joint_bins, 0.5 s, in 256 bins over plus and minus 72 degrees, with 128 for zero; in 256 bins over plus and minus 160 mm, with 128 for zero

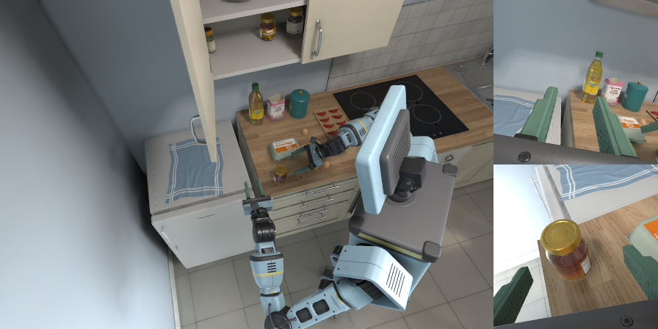R joints 69 71 -79 135 -155 37 55, 438 -195 118, 70 48 -52, 56 -83 -2, 100. L joints 49 44 -39 121 -130 23 11, 511 94 279, 65 -76 4, -76 -65 -3, 40. Torso joints 505. Camera 177 617 1298, 32 -48 -82, -86 -50 -5

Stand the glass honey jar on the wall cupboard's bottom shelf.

77 125 170 117 117 91 110 232 136 136 135 126 136 125 131 71 128
